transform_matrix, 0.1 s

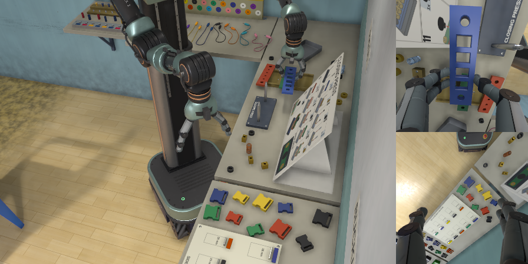R 619 -171 322, 0 0 -100, 0 100 0, 126, tips 0 -75 146, 12 74 147, -12 74 147. L 264 390 118, 0 0 -100, -65 -76 0, 38, tips 0 27 145, 12 -27 147, -12 -27 147. Base. Camera 1375 -484 1102, -68 27 -68, 43 90 -8
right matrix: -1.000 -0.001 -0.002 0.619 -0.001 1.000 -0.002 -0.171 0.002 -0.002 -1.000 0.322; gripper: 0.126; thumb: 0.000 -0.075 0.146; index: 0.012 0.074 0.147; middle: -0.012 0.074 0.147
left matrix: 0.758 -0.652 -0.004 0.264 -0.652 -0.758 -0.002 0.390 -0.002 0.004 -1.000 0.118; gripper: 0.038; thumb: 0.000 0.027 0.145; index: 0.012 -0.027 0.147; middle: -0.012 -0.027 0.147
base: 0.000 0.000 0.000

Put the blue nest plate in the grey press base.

right matrix: -1.000 -0.001 -0.001 0.619 -0.001 1.000 -0.001 -0.171 0.001 -0.001 -1.000 0.322
left matrix: 0.735 -0.678 -0.005 0.290 -0.678 -0.735 -0.003 0.341 -0.002 0.005 -1.000 0.134; gripper: 0.023; thumb: 0.000 0.001 0.135; index: 0.012 -0.006 0.140; middle: -0.012 -0.006 0.140
